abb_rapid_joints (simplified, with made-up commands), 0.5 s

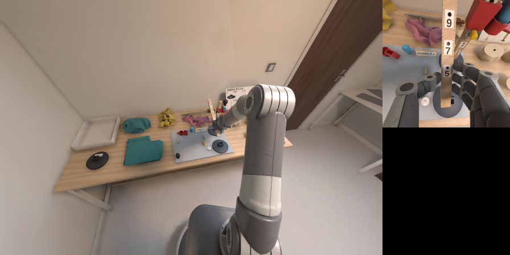R joints 2 40 7 105 3 -3 70, 760 57 197, 60 10 -79, 29 -95 11, 20, tips 0 -21 174, 30 22 178, 0 22 177, -30 22 177. Torso joints 840. Camera 19 166 931, 69 9 -72, 13 -99 0
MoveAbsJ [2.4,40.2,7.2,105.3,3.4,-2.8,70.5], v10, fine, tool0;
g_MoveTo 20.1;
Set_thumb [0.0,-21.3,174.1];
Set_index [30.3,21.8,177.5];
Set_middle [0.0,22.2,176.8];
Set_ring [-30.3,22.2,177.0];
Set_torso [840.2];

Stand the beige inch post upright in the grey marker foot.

MoveAbsJ [25.2,44.8,25.4,123.1,2.1,-50.6,83.4], v200, fine, tool0;
g_MoveTo 5.5;
Set_thumb [0.0,1.7,164.0];
Set_index [30.3,8.2,173.1];
Set_middle [0.0,9.8,172.7];
Set_ring [-30.3,9.0,172.8];
